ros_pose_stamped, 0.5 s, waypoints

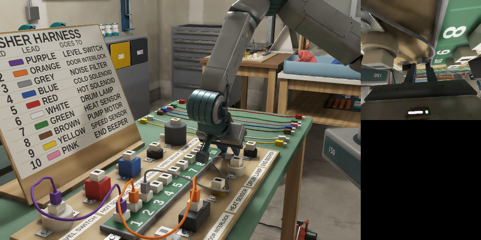R 455 -60 34, -40 -60 -70, 84 -54 -1, 24. Base. Camera 672 871 417, -9 -95 -30, -100 9 0
pose: {position: {x: 0.4546, y: -0.0599, z: 0.0343}, orientation: {x: 0.808, y: 0.443, z: -0.344, w: 0.181}}
gripper: {position: 0.0241}
base: {forward: 0.0000, left: 0.0000, turn_left: 0.000}

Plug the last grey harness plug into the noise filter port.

pose: {position: {x: 0.4624, y: -0.0508, z: 0.0317}, orientation: {x: 0.885, y: 0.310, z: -0.331, w: 0.111}}
base: {forward: 0.0001, left: 0.0000, turn_left: 0.000}
